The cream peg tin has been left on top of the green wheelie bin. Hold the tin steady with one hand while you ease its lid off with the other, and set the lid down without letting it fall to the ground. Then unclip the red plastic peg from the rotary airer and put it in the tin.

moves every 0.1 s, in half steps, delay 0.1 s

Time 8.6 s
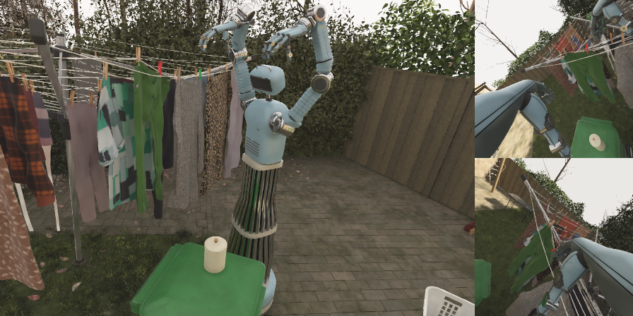C524 R474518610500600500412500453108t516523626i525655627m507655627r489656622l472656603e502524683 L543518562500600500588500548108t516477626i525345627m507345627r489344622l472344603e602541579

hold
R501506493 L494510492
R501514480498500499500 L486526477
R500522466 L479542460503498500500
R500528457498498499500 L471554448503496500500
R500532455497498497500 L466566444503496500500
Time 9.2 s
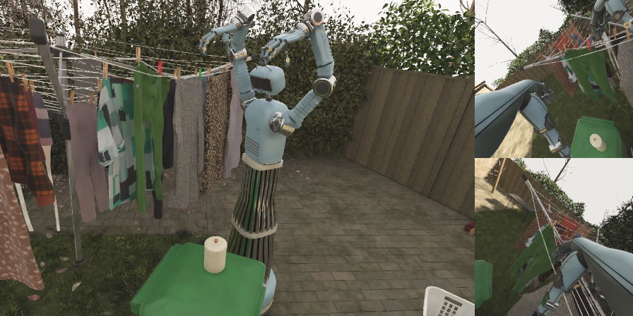C524 R474522605501600499412500452108t516523626i525655627m507655627r489656622l472656603e501525681 L539525556500600501587499549108t516477626i525345627m507345627r489344622l472344603e604544574

R500536455497500497500 L464574447
R500538452497500497500 L463580454
R499542449495500496500 L463584457500500503500
R498546448495498496500 L463586460
R498548448495498496500e489508482 L463588463500498503500
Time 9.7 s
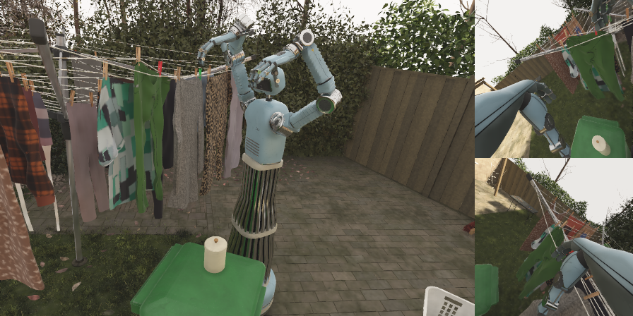C524 R474533591504600496412501452108t516523626i525655627m507655627r489656622l472656603e498527676 L529547543499600502587500550108t516477626i525345627m507345627r489344622l472344603e607559557

R498548451495500496500 L462588467
R498548453493500496500 L461590471500498503500
R498552456493498496500 L463590473500498503500
R496552456494498495500 L464590474499496502500
R496554456492500493500 L464590474500494500500
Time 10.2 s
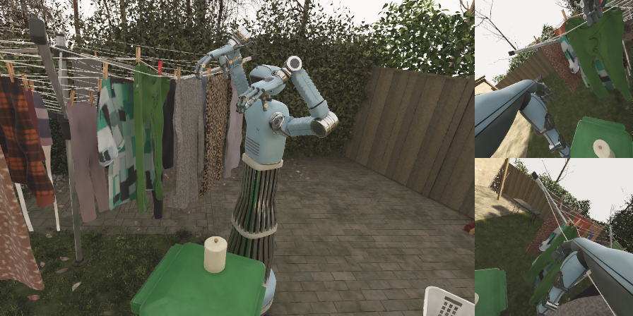C524 R474547577507599492413502451108t516523626i525655627m507655627r489656622l472656603e494530670 L518572534497600502586502552108t516477626i525345627m507345627r489344622l472344603e601581540

R496556459492500493500 L463592473503494500500e486566480
R496556462492500493500 L464592471501492498500
R495556464491500492500e484514488 L465590470501488498500
R495558464491500492500 L465588467501488498500
R493560465491500492500 L465588467501486496500
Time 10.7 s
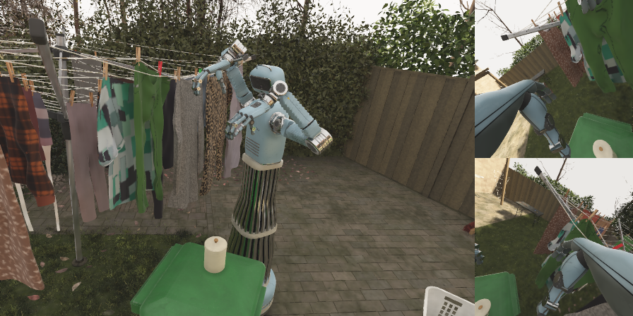C524 R472562565514598485413505451108t516523626i525655627m507655627r489656622l472656603e488534665 L508598525497600503581501559108t516477626i525345627m507345627r489344622l472344603e597599534

R492560467490500494500 L464590466500484497500
R492560469488500492500 L462588464498484499500
R492558472488500492500 L462588464498482499500
R493554475491500492500e484516491 L461586466497482500500
R491548479492500493500 L461582471496484502500
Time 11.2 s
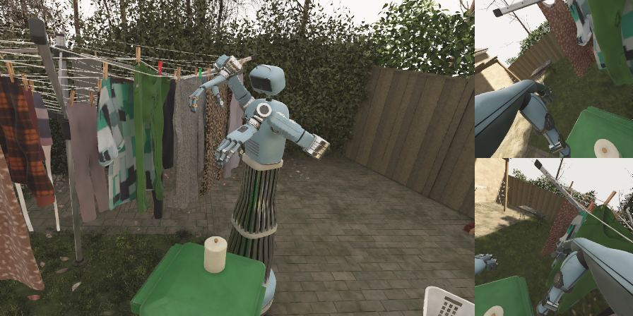C524 R471579556521595475414506450108t516523626i525655627m507655627r489656622l472656603e482540662 L498623515499600503571498571108t516477626i525345627m507345627r489344622l472344603e595606533

R495542482491502495500 L464574477496488499500
R496538486492502493500 L469562484496492499500
R496532489494500495500 L476548487497494500500
R497520495 L487528494
R500506500498500499500 L496510499
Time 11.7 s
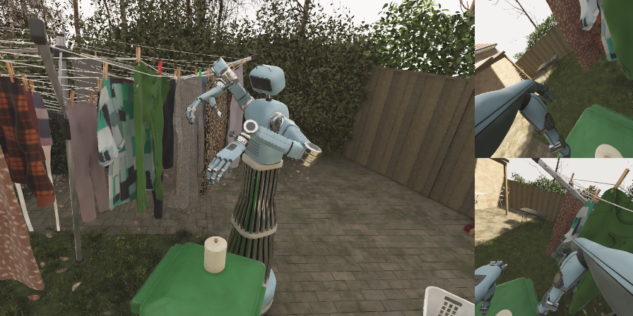C524 R469590551526592469414508450108t516523626i525655627m507655627r489656622l472656603e478544660 L490640510500600500564500577108t516477626i525345627m507345627r489344622l472344603e588616531

R502500501 L500500500
hold
hold
hold
hold
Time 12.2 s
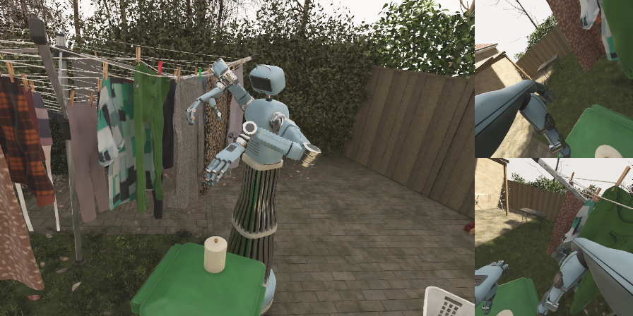C524 R470590550526591469414508450108t516523626i525655627m507655627r489656622l472656603e478545659 L489641510499600500564500577108t516477626i525345627m507345627r489344622l472344603e587617531

R500498503
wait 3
Rt500499500i500501500
Rt500496499i500505497m500503498r500502499
Rt500491497i500510494m500508495r500506497l500503498
Rt500489495i500512492m500512493r500511494l500507493
Rt500491494i500509494m500511493r500512492l501507493
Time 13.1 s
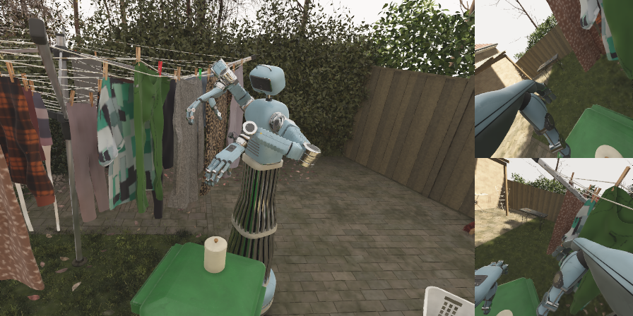C524 R469590551526591469414508450108t516519625i525661624m507659625r489658621l472656603e478545660 L489641510499600500564500577108t516477626i525345627m507345627r489344622l472344603e587616531

Rm500507495r500509494l500506493
Rl499506493
Rt500499499i500501499 L502500501
hold
R499502502 L500502500
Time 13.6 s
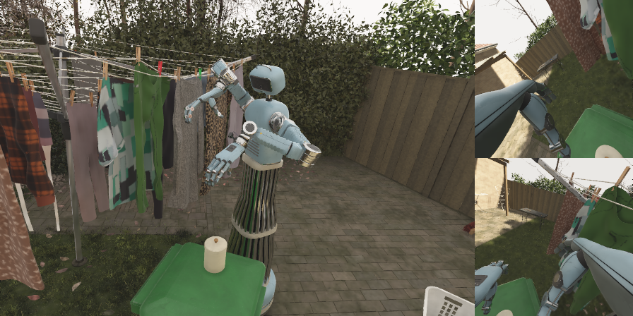C524 R469590551526591469414508450108t516509619i525670618m507670618r488671613l472666592e478545660 L489641510500600500564500577108t516477626i525345627m507345627r489344622l472344603e587616531

R499508502e491518498 L500508500e494516500
R499516502e483536498 L499516502e494528500
R500526500e481546497 L499524502e494534500
R500532500e483552496 L500530500e496538499
R502540501e483558496 L502540501e497544500
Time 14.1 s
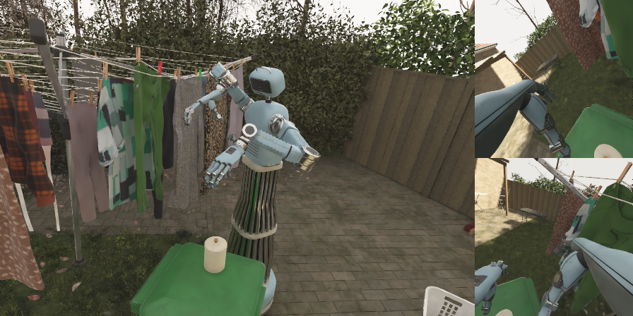C524 R469593551526591469414508450108t516509619i525670618m507670618r488671613l471667591e475551659 L489644510500600500564500577108t516477626i525345627m507345627r489344622l472344603e586622531

R502546501e483562496 L502546501e497550500
R502552501e481564494 L502552501e499554502
R499548502e486560495 L499548502e497548500
R499542502e490556496 L499542502e496544499
R500540503e491554498 L502540501e496544499
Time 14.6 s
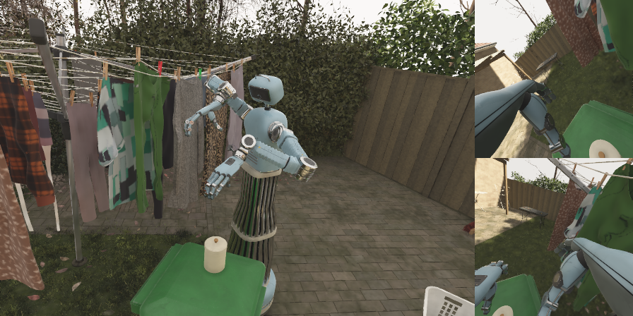C524 R469607551526591469414508450108t516509619i525670618m507670618r488671613l471667591e470568658 L489657510500600500564500577108t516477626i525345627m507345627r489344622l472344603e586635532

R502540501e491554495 L502540501e497546500
R500540500e491552495 L502540501e497544500
R500540500e493550496 L500540500e496542499
R502542501e493552496 L499540502e496542499
R500542503e493554496 L499542502e496544499
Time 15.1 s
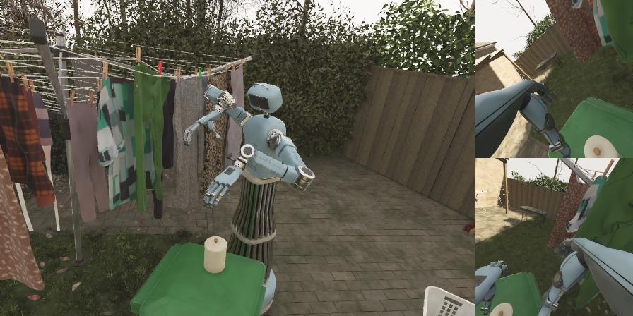C524 R469618550526591469414508450108t516509619i525670618m507670618r488671613l471667591e468583657 L489669510500600500564500577108t516477626i525345627m507345627r489344622l472344603e586648532

R499542502e491554495 L502544501e497546500
R500542500e491552495 L502542501e497544500
R500540500e493548496 L500538500e496540499
R502536501e494548498 L500536500e496540499
R500540503e493550496 L500538503e496542499
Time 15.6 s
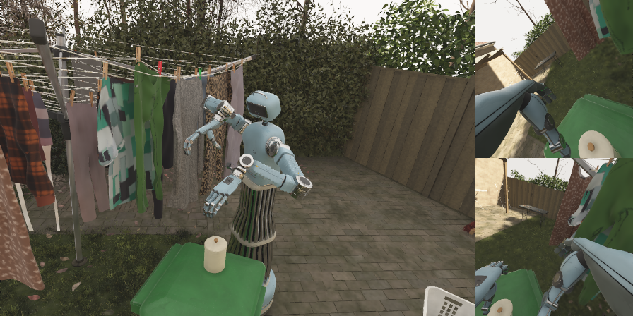C524 R469630550526591469414508450108t516509619i525670618m507670618r488671613l471667591e466597656 L489681510500600500564500577108t516477626i525345627m507345627r489344622l472344603e586660532

R500540500e493550496 L500538503e496542499
R500540500e492550493 L500540500501500498500e496542499
R499538502e493548496 L500538500e496540499
R500538503e493548496 L500538500e498540499
R500540503e491552495 L500542503e500544500
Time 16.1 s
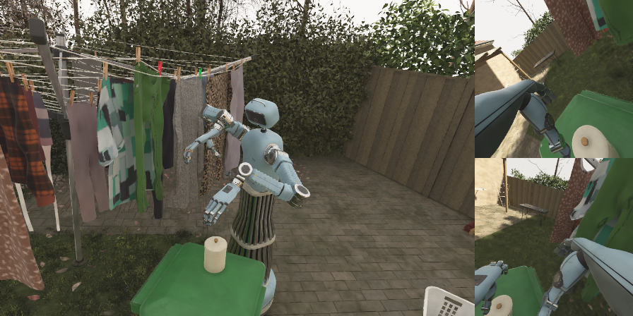C524 R469641550526591469414508450108t516509619i525670618m507670618r488671613l471667591e464611654 L489692510500600501564499577108t516477626i525345627m507345627r489344622l472344603e585672532

R500540500e491552492 L500540503e498542499
R500538500e492550493 L500536500e498540499
R500538500e492550493 L500536500e498540499
R502538501e491552492 L502540501e498542499
R502538501e491554492 L502540501e498544499
